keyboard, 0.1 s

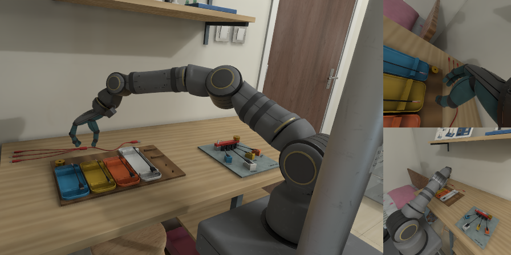R -299 338 729, 1 100 0, -100 1 -3, 33, tips 13 16 104, 20 62 105, 5 62 105. Base. Camera 409, 3 33 94, 100 -9 0

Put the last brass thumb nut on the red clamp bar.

> f3 q1 x1
